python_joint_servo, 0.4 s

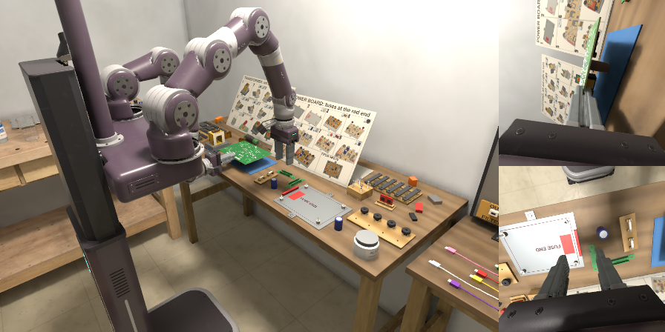R joints -10 53 3 98 -1 26 11, 484 -119 147, 0 -1 -100, 0 100 -1, 44. L joints -4 74 79 39 6 -102 91, 455 182 56, 100 3 -1, -1 0 -100, 1. Torso joints 802. Base. Camera -228 -893 678, 52 72 -47, 80 -60 -5
right.servo_j([-0.166, 0.926, 0.061, 1.703, -0.018, 0.453, 0.187])
right.gripper.move(0.044)
left.servo_j([-0.078, 1.300, 1.371, 0.682, 0.110, -1.773, 1.593])
left.gripper.move(0.001)
torso.move(0.802)
base.move(0.000, 0.000, 0.000)

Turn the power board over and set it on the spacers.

right.servo_j([-0.166, 0.921, 0.070, 1.699, -0.018, 0.452, 0.186])
left.servo_j([-0.072, 0.904, 1.494, 0.951, 0.105, -1.779, 1.591])
left.gripper.move(0.000)
